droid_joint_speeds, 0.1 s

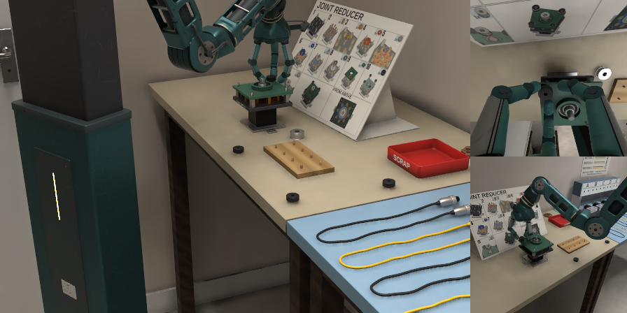R joints 4 17 103 22 -86 150, 517 8 965, 0 0 -100, -86 -51 0, 34, tips 0 -24 152, 23 13 153, -22 13 153. Torso joints 779. Base. Camera -899 -1110 1477, 69 61 -38, 65 -76 -3

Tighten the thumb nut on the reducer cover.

[0.01, 0.00, 0.00, 0.01, 0.00, -0.01, 0.77, 0.000, 0.000, 0.000, 0.000, 0.000, 0.000, 0.000, 0.000, 0.000, 0.000, 0.000, 0.000, 0.00]
